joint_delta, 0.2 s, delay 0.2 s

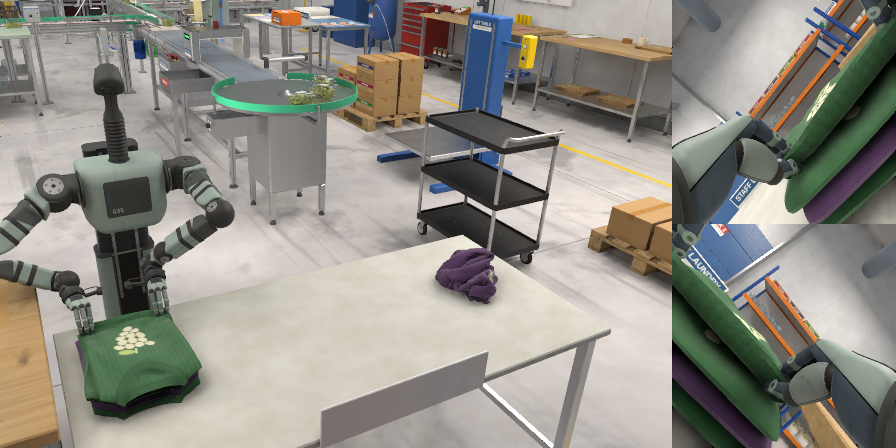R joints 47 58 64 130 -83 36 -153, 450 -209 882, 67 4 -74, 74 7 67, 2, tips 16 28 105, 17 44 106, 4 41 107, -11 38 102. L joints 85 8 51 118 16 104 -38, 454 -12 880, 67 -6 -74, -74 9 -67, 3, tips 11 -26 105, 18 -41 105, 4 -42 107, -11 -41 103. Torso joints 736. Base. Camera 2049 -316 1925, -78 45 -43, 49 87 2

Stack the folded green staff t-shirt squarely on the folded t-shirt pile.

R484510519516509506488498t500532484i498480490m501488493r500500500 L490510514510497497480497t506466484i497519490m500513493r501502500 B500500500
